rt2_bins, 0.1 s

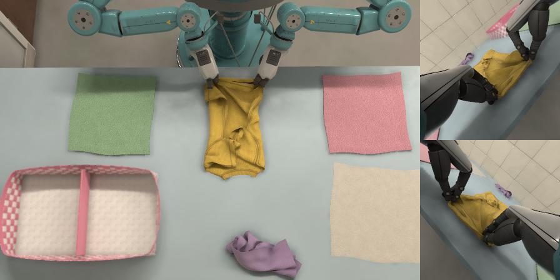R 391 -61 807, 10 15 -98, 96 26 14, 0, tips 13 42 125, 21 49 125, 2 48 124. L 389 78 805, 11 -16 -98, -96 25 -14, 0, tips 16 -44 125, 23 -55 127, 5 -39 121. Base. Camera 878 -64 2042, -23 -1 -97, -1 100 0

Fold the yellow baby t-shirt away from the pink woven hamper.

0 128 128 128 128 128 128 255 128 128 128 128 128 128 128 128 128 128 128 128 128 128 128 255 128 128 128 128 128 128 128 128 128 128 128 128
